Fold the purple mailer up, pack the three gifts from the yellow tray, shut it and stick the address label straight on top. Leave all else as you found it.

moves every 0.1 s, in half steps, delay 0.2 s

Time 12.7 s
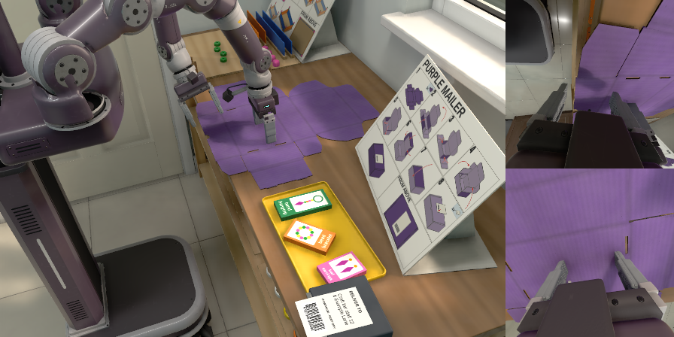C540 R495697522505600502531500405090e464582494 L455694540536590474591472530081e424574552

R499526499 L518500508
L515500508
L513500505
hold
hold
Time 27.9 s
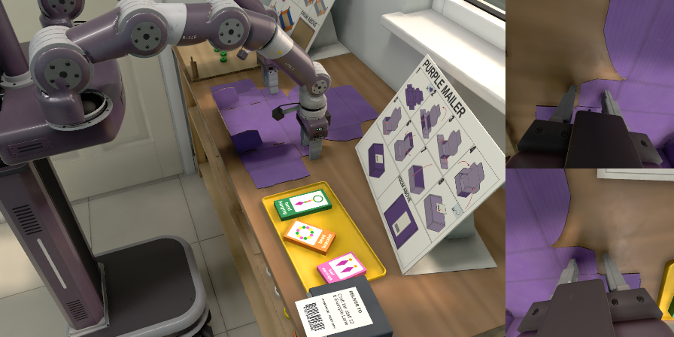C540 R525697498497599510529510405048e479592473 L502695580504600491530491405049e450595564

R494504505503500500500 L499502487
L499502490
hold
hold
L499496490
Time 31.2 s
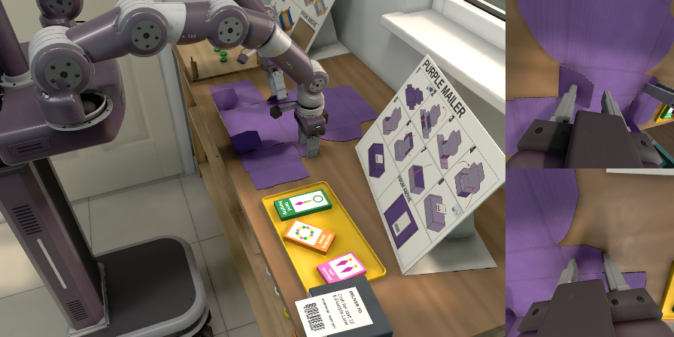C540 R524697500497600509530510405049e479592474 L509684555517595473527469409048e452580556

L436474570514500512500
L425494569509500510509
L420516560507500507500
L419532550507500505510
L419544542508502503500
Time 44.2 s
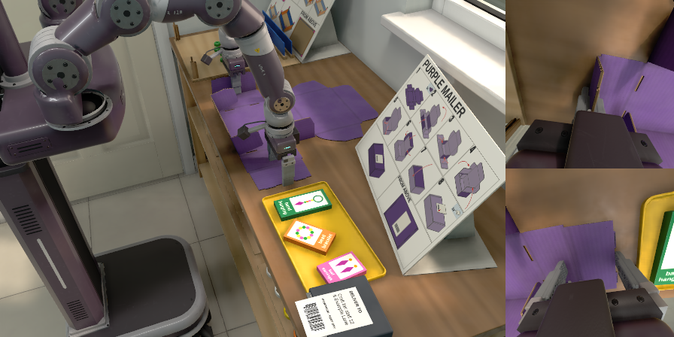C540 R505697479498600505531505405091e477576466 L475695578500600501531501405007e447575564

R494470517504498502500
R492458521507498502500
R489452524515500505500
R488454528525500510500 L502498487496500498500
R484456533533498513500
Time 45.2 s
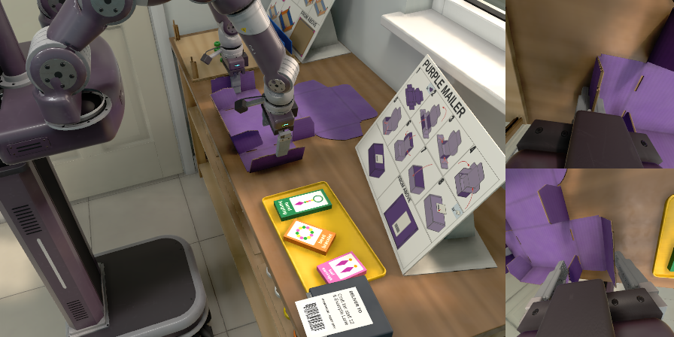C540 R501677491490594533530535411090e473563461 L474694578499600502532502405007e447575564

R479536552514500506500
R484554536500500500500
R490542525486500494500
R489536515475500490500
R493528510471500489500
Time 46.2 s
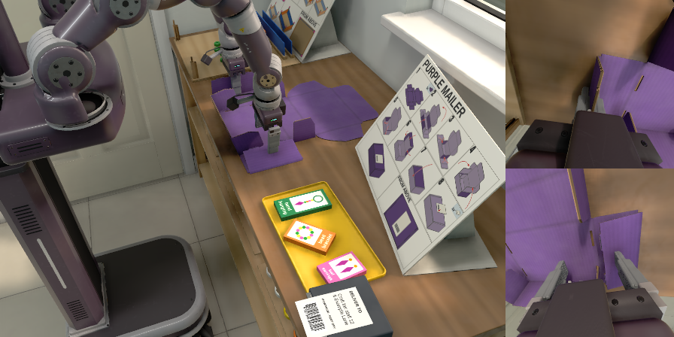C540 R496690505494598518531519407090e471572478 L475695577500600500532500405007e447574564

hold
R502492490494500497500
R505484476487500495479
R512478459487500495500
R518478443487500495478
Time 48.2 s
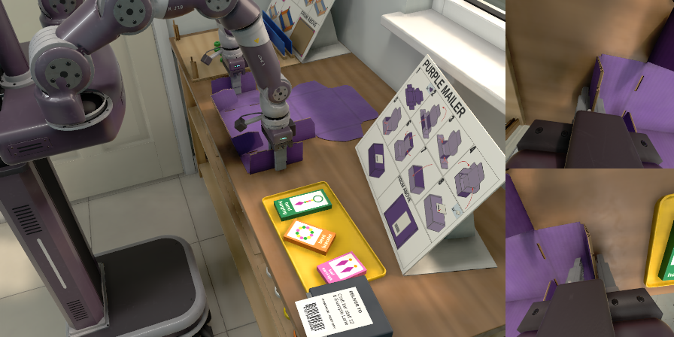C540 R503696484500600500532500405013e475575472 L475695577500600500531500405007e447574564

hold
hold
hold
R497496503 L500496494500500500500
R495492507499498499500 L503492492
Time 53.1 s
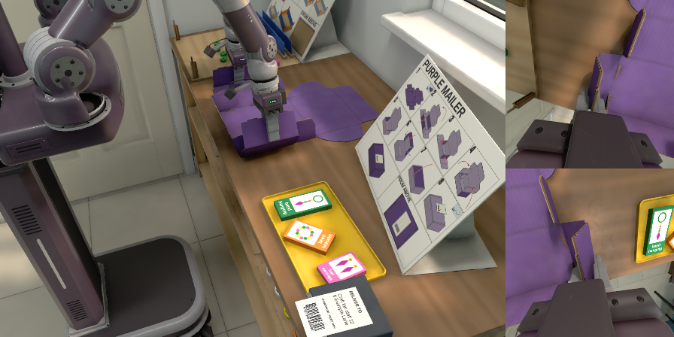C540 R501682492506598483531482407018e466565483 L478680569494598519531520407012e447563548

R499480487510500502506 L491502511493500498524
R496448496511500503500 L496480501494500497500
R494424503515500505512 L497460500492500497503
R488428522514500506500 L497440497487500495500
R480450546510500505518 L503430494486500494500
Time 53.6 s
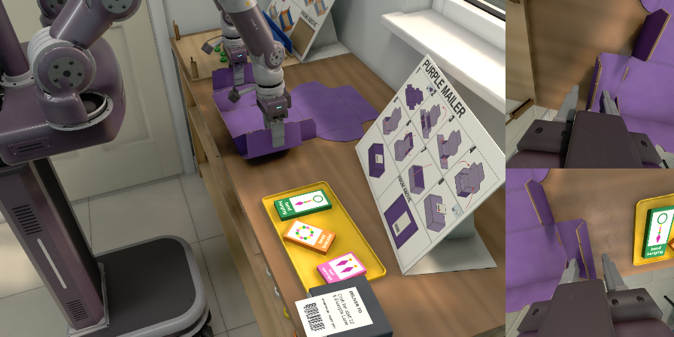C540 R502676488503600494531493405056e468561475 L476680573497599510532510406045e446563556

R472474572 L523440495489500497500
R465494589501500501515 L543464493492500500494
R465508595 L563484488
R467518591501500499500 L576498488499500499495
R474536584503500494500 L580504486
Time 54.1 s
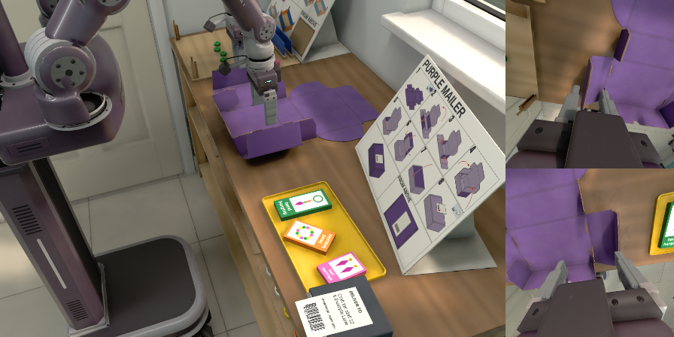C540 R495668505500600500531500405090e462553480 L483666572500600500532500405039e441554557

R481556574505500493500 L578510488500500497500
R488574552506498495500 L575522490502500493500
R493584528 L572532493505500490500
R497576511503500497500 L558530495505500490500
R499556501 L541522495503500492500
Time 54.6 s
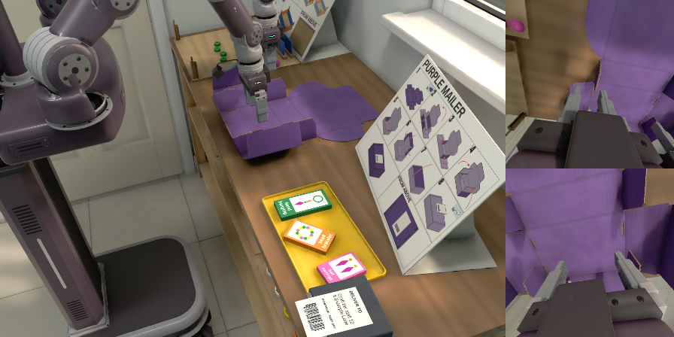C540 R490682524504600501532500405090e458565493 L504670569502600501532500405034e449568554

R497528497 L520510498
R497508497 L504502499
hold
R500500500500500500500
R500500500
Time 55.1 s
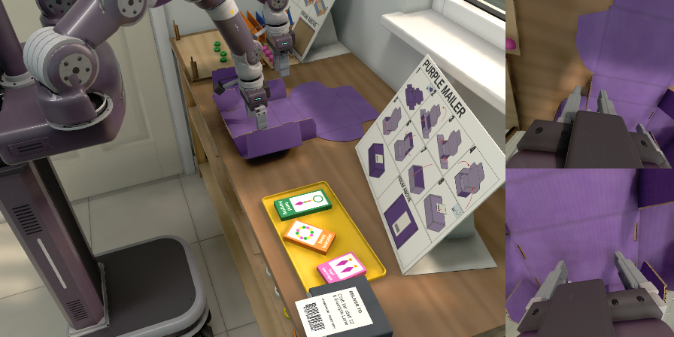C540 R490692525505600502531500405090e460576496 L512674569506600503532500405034e452577552

hold
L499500499499500499497
R502508496 L501512499
R506518495 L503528497500500500497
R504522496 L503538497
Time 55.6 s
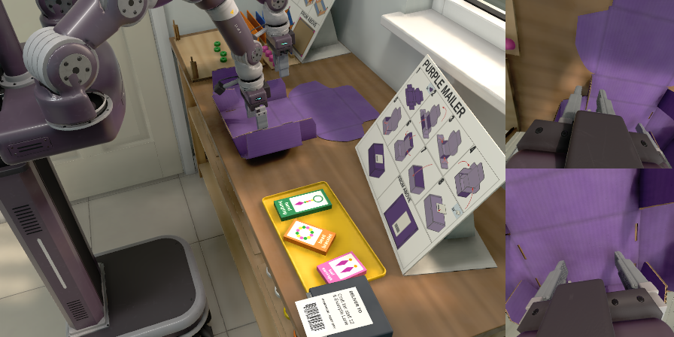C540 R490693525505600502531500405090e460576496 L512675569507600502532500405031e452577553

R503520497 L501538499501500499497
R500516497 L499522499
R499512499 L499506499499500499497
R499514499 L500500500
L500500500500500500497
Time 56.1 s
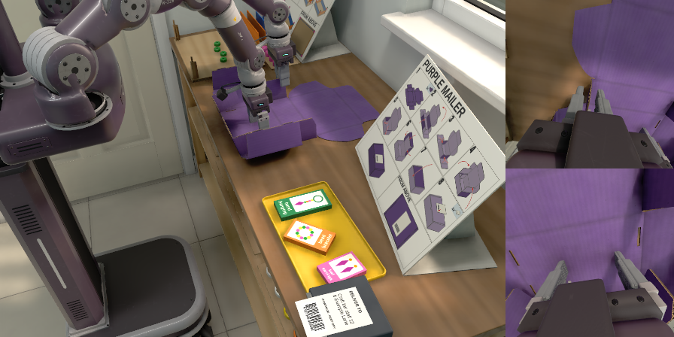C540 R491697524505600502531500405089e461580496 L512683568507600502532500405025e454585553

hold
L499500499500500500497
hold
L500498500500498500497
hold
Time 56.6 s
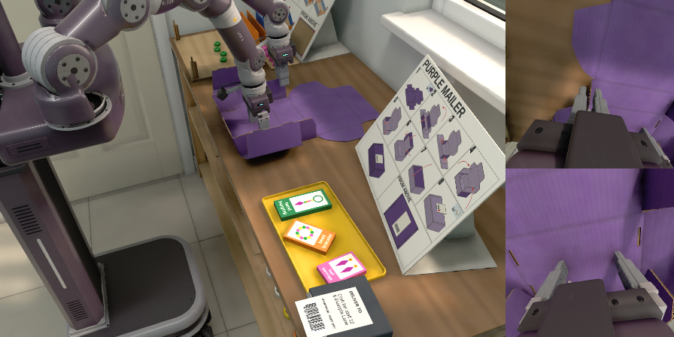C540 R491697524505600502531500405089e461581496 L512683568507600502531500405016e454586553

L500498500500500500497
hold
L500498500500500500497
hold
L500498500500500500497
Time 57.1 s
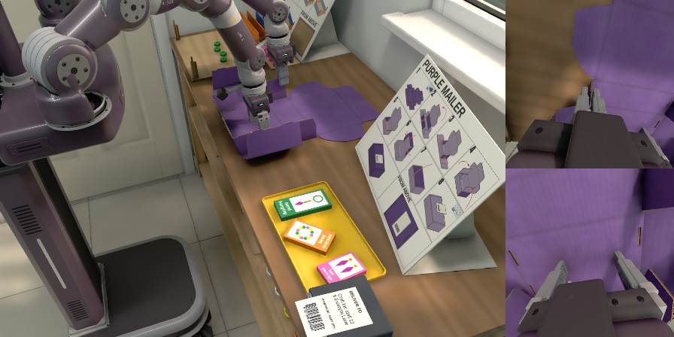C540 R491697524504600502531500405089e461581496 L512683568507600502532500405004e454586553

hold
hold
L493496498
L485490495503500500500
L469484490501500501507
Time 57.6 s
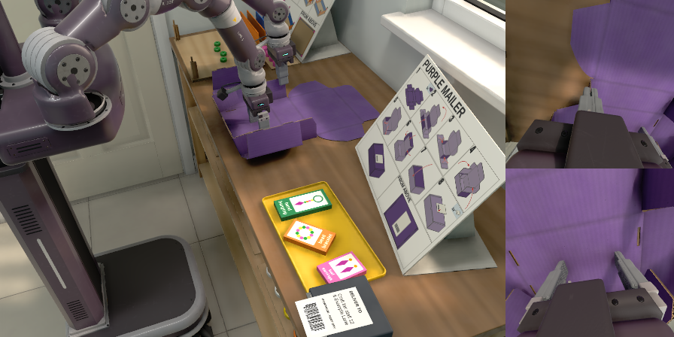C540 R491697524505600502531500405090e461581496 L512683568507600501532499405002e454586553

L455480484
R499514496500500497500 L441482478498500507507
L432490473
L426502470
R500514497 L423514470
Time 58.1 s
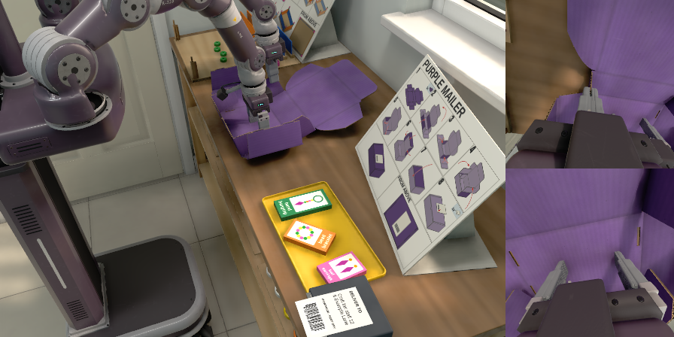C540 R491697524504600502532500405090e461581496 L504679565509600503533500406003e451574552

L428528472
L436540475
L446544479
L457546483
L469540487
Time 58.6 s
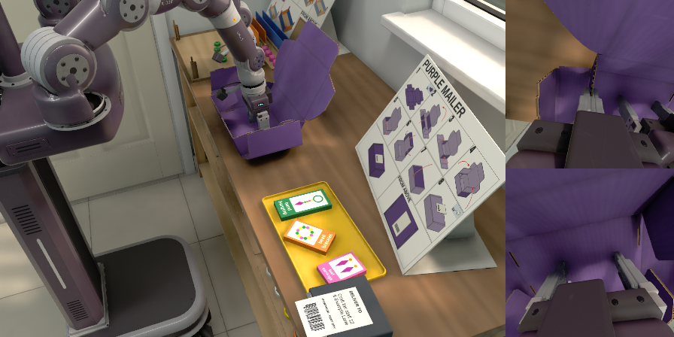C540 R491697524505600502532500405090e461581496 L488682560510599503533500406003e448565550

L478540491
L494528497
L503520500498502504500
hold
hold
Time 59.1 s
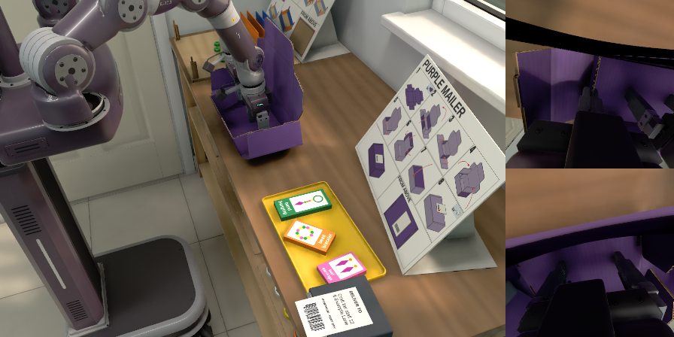C540 R491697524506600502532500405090e461581496 L481688557508600503532500405003e449568549

hold
hold
R496498496
R497480494
R501446499
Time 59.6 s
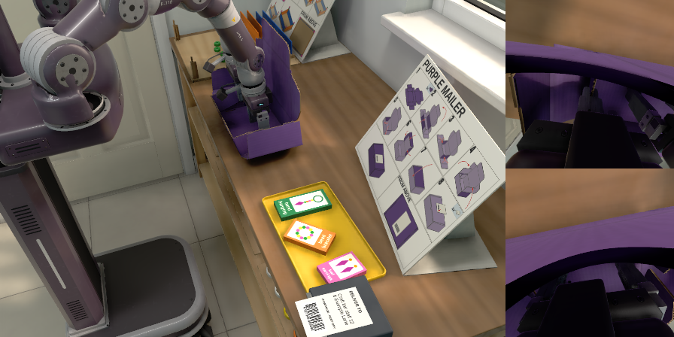C540 R491697525506600502531500405090e461581496 L481688557507600502532500405003e449568549

R499422499500498500500
R496420493499488501500 L499510499
R495430483497474503494
R493448471497456503500
R492466461496440504500
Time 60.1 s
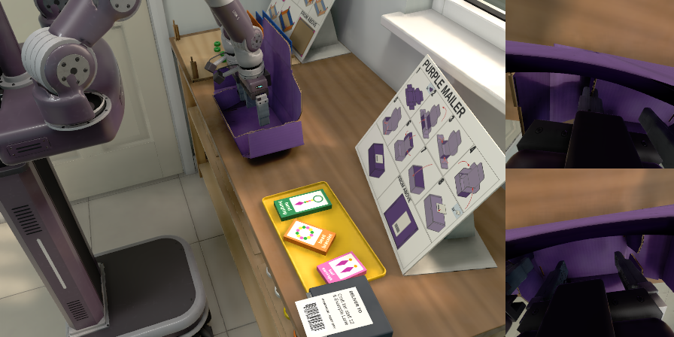C540 R491681523505600502538500407087e459568494 L482688558508600502532500405003e449569549

R492478456496430504500
R493484454494426503500
R498490456494426500500
R503494459494426497500
R507498461496426493500
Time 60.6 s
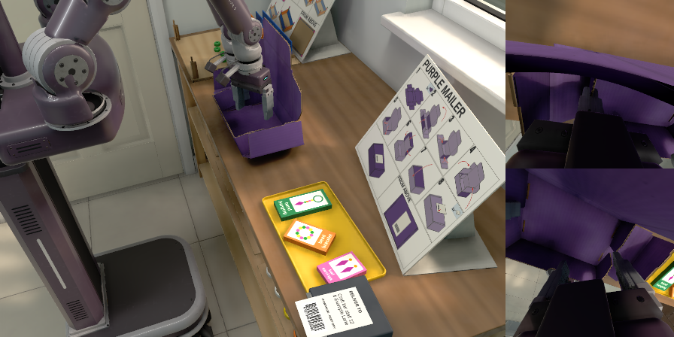C540 R489673512502600501584499445084e459558487 L482688558508600502532500405003e449569549

R510500464498426491500
R511500468498430491500
R510502472498436491500
R508502479499452493500
R506500486499468496500
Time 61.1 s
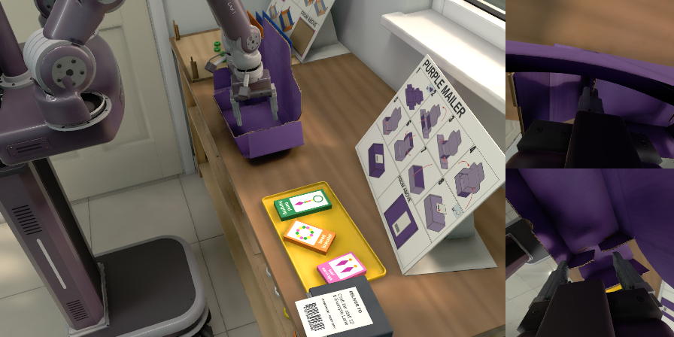C540 R491673502508600502599492511084e460555482 L482688558508600502532500405003e449569549

R502500493497484497500
hold
R500498500500500500500
R500498500
hold
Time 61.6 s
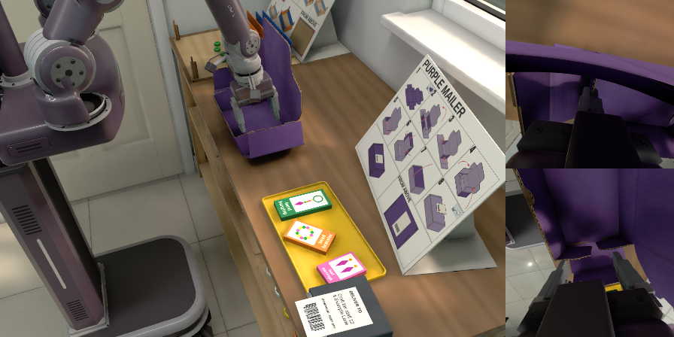C540 R492673500510599503594489532084e460554480 L482688558508600502532500405003e449569549

hold
hold
hold
R499500501
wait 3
R504510502
R508520503
R510524505
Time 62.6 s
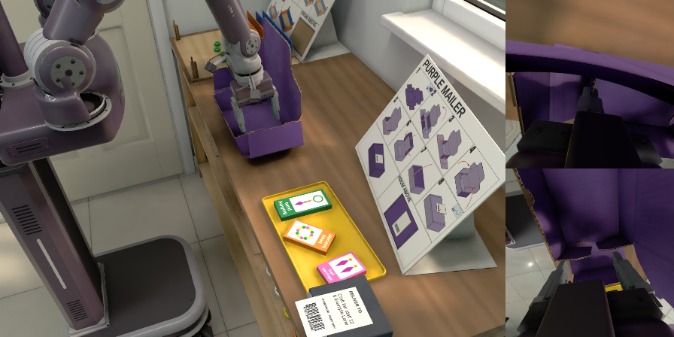C540 R492673500510599503594489531084e460554480 L482688558508600502532500405003e449569549

R510522505
R513518505
R520518506501500501500
R522524507500500506500
R520530504495500510500
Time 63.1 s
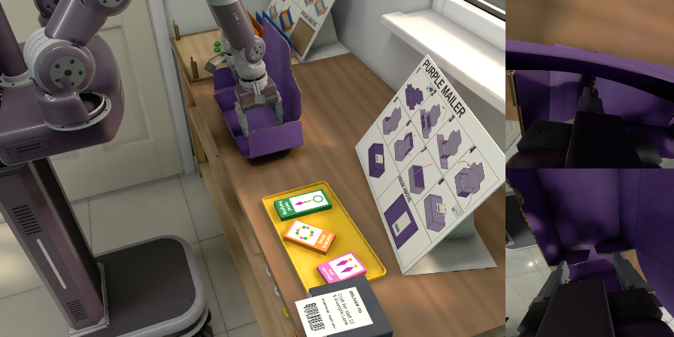C540 R494678501509600503594491532084e463559481 L483688558509600503532500405003e449569549

R514528503497500506500
R513526502500500500495
R508524500
R508524500
hold
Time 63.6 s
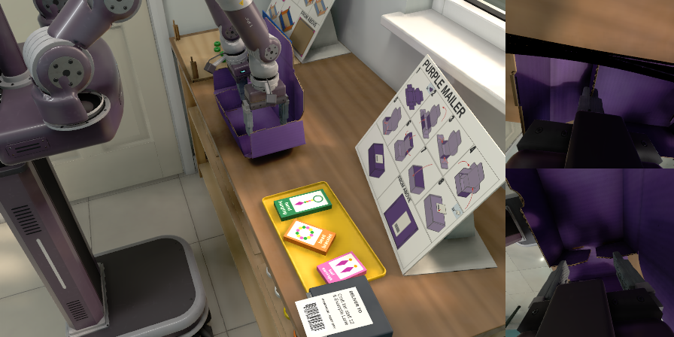C540 R497680502496600499595504532083e467564481 L483688558510599503532500405003e449569549

hold
hold
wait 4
L503502500500500500500
hold
L501502499
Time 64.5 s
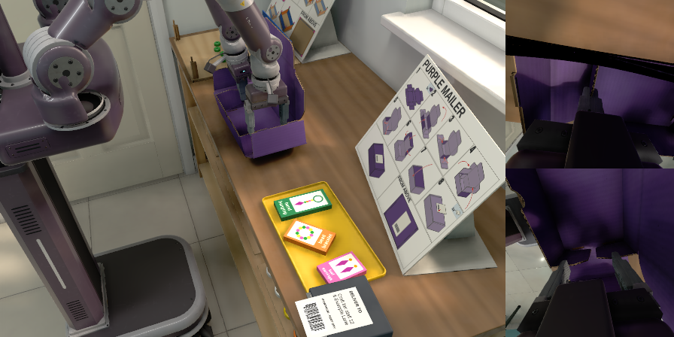C540 R497680502497600500595503532080e467565481 L483688558510599503532500405003e449569549

hold
hold
hold
L500500500500500500500
hold
hold
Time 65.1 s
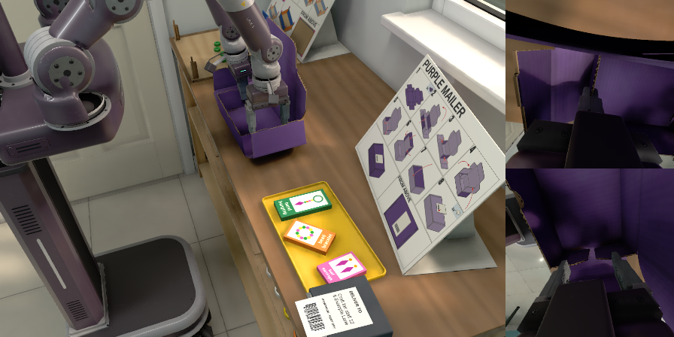C540 R498680502498600500595502532080e467565481 L483688558511599503532500405003e449568549

hold
L500500500
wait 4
L497504497500500503510
L495512494497500506504
L492514494498500507500
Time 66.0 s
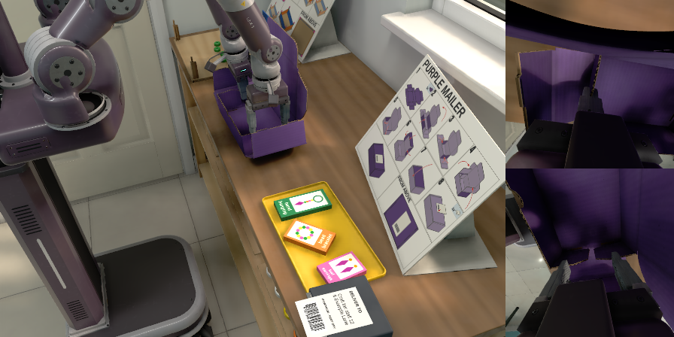C540 R498680502498600500595502532080e467564481 L483688558511599503532500405003e448568549

L492510497498500504505
L497500500
L507486505
L515460508
L514434509500500503500
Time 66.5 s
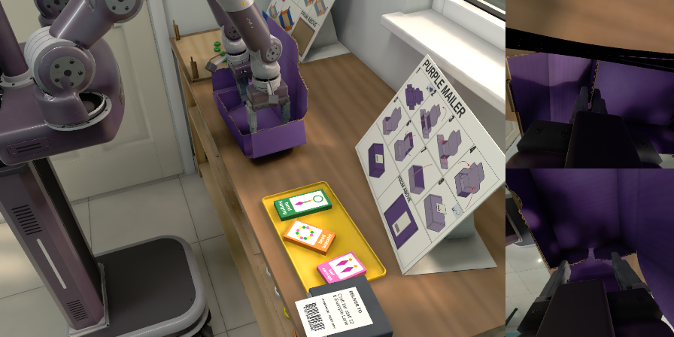C540 R499680502499600500595500532079e467564481 L483688558508600502532499405012e449569550

L505418509498500504511
L498408513496500504500
L488420528493500507526
L480450549490500507500
L479476554490500504514
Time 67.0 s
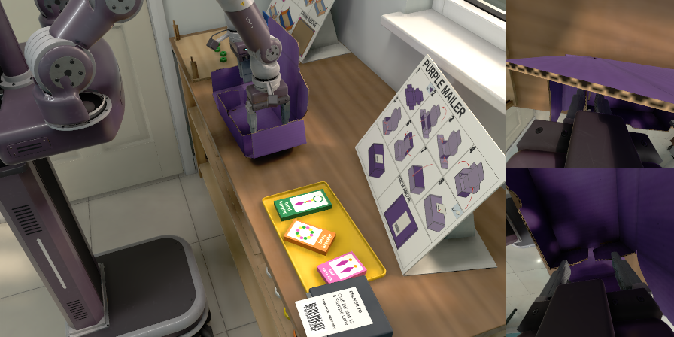C540 R499680503500600501595500532079e467564481 L485670561506600500532499405023e444556550

L481494547493500501500
L487500531
hold
hold
L499500499
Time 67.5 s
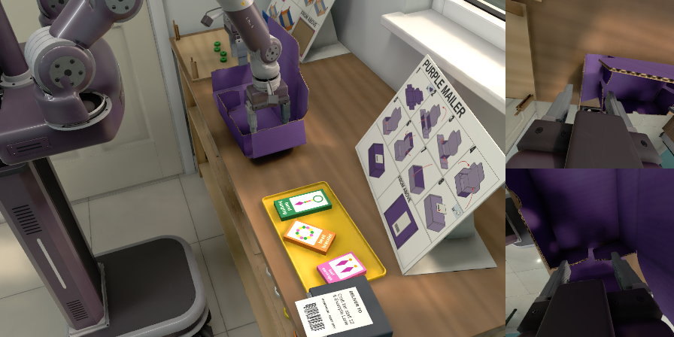C540 R499680503500600500595500532079e467564481 L480664573503600493532493405063e439552559

hold
L494504500499498501497
L485514498499494501497
L480536496
L483564494499496499500
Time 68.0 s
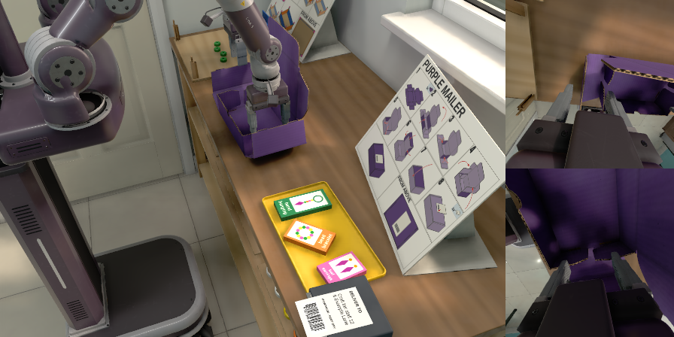C540 R499680503500600501595500532079e467564481 L479664573503600493532493406060e439553560

L489584491496498498500
L496588487493498498500
L501572483494500497500
L506548480497500497500
L508524476496500496500
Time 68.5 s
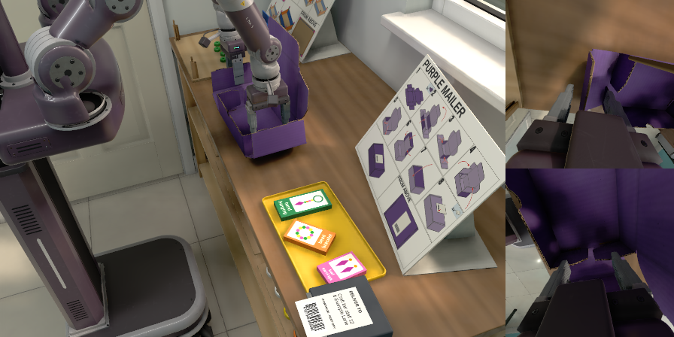C540 R499680503500600501595500532079e467564481 L476682571503599490535489407060e443565563

L510506472490500493500
L510492475482498487503
L512480478471496478500
L518468478466494469518
L525456477465492465500
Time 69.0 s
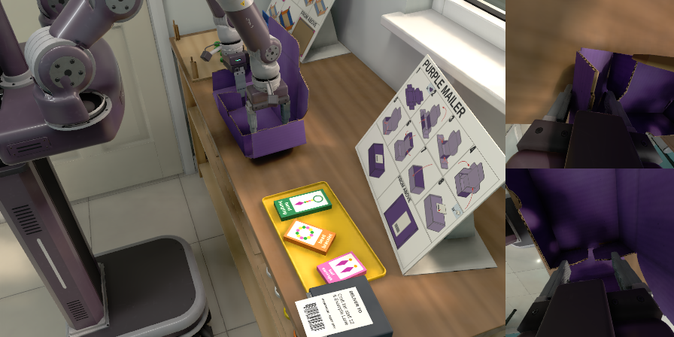C540 R499680503500600501595499532079e467564481 L478688565509598481535480409063e444570563

L531448474463490466512
L535444470463490466500
L532450467464490470500
L527464470468494477500
L518482478477498486492
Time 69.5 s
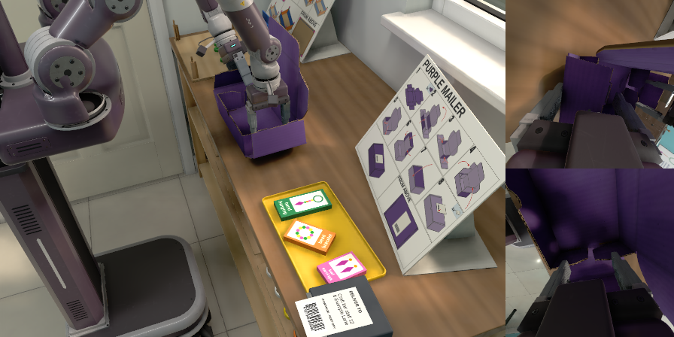C540 R499680503500600501595499532079e467564481 L484677559538580454529442424093e436569570

L507496493
L501506504496500498486
L495510507500500500500
L496508504501500501491
L499504501
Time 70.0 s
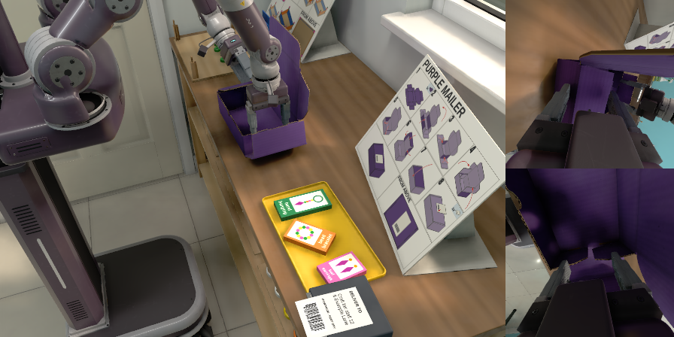C540 R499680503500600501595499532079e467564481 L488673555547567443524427436072e436572572

hold
hold
hold
hold
hold
L502500496
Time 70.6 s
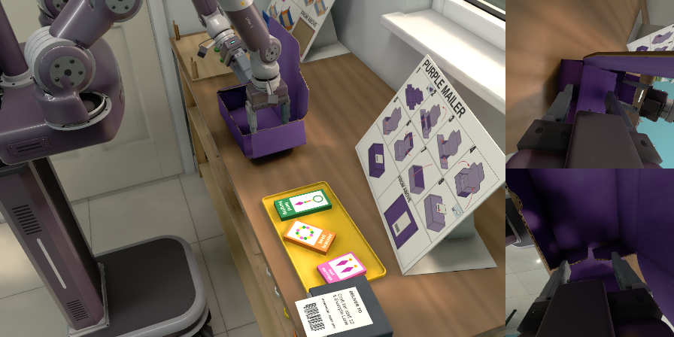C540 R499680503500600501595499532079e467564481 L488674557547568443525428435063e436573573

hold
hold
hold
L503504494510502505500
L503510492519504509500
L503516489530506518500
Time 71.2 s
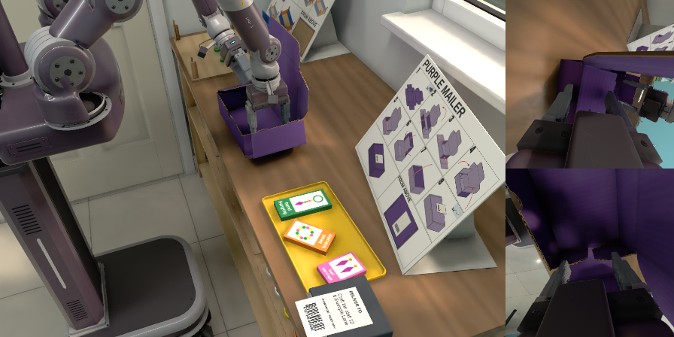C540 R499680503500600501595499532079e467564481 L488674556547568443525428435063e436573573

L502522487536508527496
L498526489537510531500
L492528491537510534494
R493520493499500501500 L490530495537508534500
R493520493 L490532498537506531489
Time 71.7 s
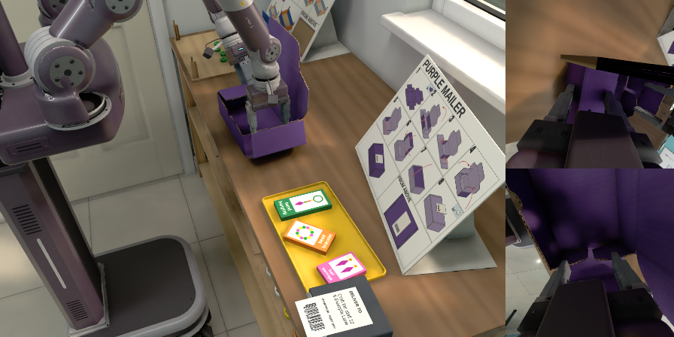C540 R499680503501600501595499532079e467564481 L488679554529588461531453417059e441568563

L491532505540502520500
L495534507541500506491
L498528507533498486500
L500522503523498466500
L500516503520500457497
